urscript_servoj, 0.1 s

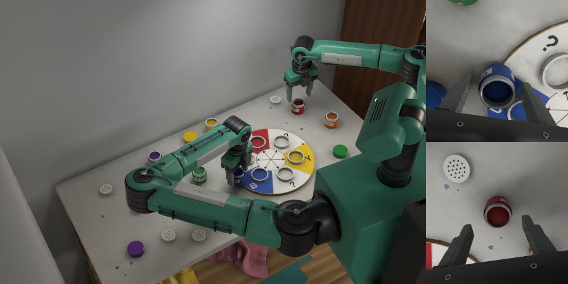R joints 93 22 -98 70 -86 84 -132, 717 -123 81, 1 0 -100, 0 -100 0, 68. L joints 91 51 -101 119 86 -81 98, 495 220 42, 0 0 -100, 51 -86 0, 68. Torso joints 572. Base. Camera -598 686 1465, 65 -23 -73, -38 -92 -4
servoj([1.6163, 0.3878, -1.7063, 1.2250, -1.4967, 1.4647, -2.3109]) # right
rq_move(97) # right
servoj([1.5883, 0.8972, -1.7611, 2.0750, 1.4955, -1.4068, 1.7132]) # left
rq_move(98) # left
set_torso([0.572])
set_base([0.000, 0.000, 0.0000])

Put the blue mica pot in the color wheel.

servoj([1.5880, 0.8976, -1.7609, 2.0739, 1.4970, -1.4067, 1.7114]) # left
rq_move(170) # left
set_base([0.000, 0.000, 0.0003])
